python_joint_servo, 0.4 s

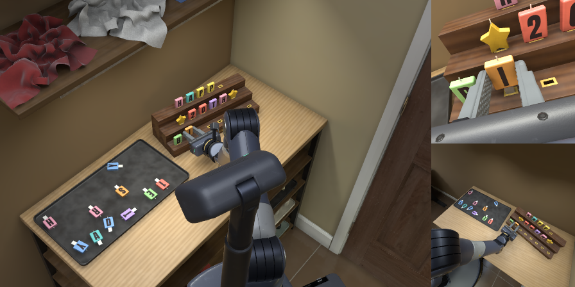R joints 16 70 80 -37 -50 -162, 726 -84 80, 94 21 -26, 22 -98 0, 31. Torso joints 536. Base. Camera -463 421 1461, 59 -31 -74, -42 -91 4
arm.servo_j([0.281, 1.220, 1.399, -0.652, -0.870, -2.820])
arm.gripper.move(0.031)
torso.move(0.536)
base.move(0.000, 0.000, 0.000)

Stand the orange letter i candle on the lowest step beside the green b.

arm.servo_j([0.283, 1.234, 1.391, -0.650, -0.875, -2.825])
arm.gripper.move(0.028)
